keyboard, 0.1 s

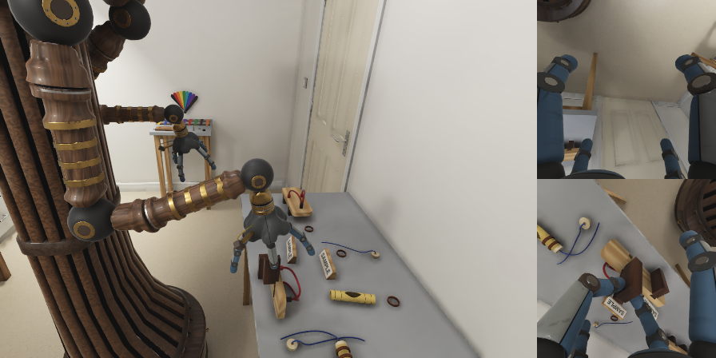R 48 583 634, 20 98 3, -15 0 99, 15, tips 0 -16 178, 115 0 177, 0 18 179, -115 0 177. L -332 594 1296, 19 94 28, -93 8 37, 195, tips 0 110 179, 110 0 179, 0 -110 179, -110 0 179. Base. Camera 757, 3 45 89, 100 -6 0

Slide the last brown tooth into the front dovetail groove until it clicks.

R> f2 x14
